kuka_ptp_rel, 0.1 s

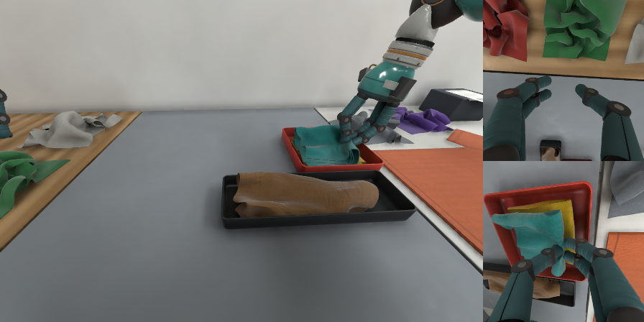R joints 71 56 -65 76 -87 76 -61, 534 -244 52, -2 21 -98, 5 -98 -21, 0, tips 0 -10 146, 12 8 147, -12 5 147. L joints 84 89 -86 112 -84 72 43, 402 367 126, -1 0 -100, 100 6 -1, 36, tips 0 27 145, 12 -26 147, -12 -26 146. Torso joints 481. Base. Head 0 38. Camera 194 0 248, 79 0 -62, 0 -100 0

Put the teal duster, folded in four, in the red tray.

R: PTP_REL {A1 0.01, A2 0.05, A3 0.02, A4 -0.05, A5 0.05, A6 0.04, A7 -0.10}
L: GRIP(37.1)
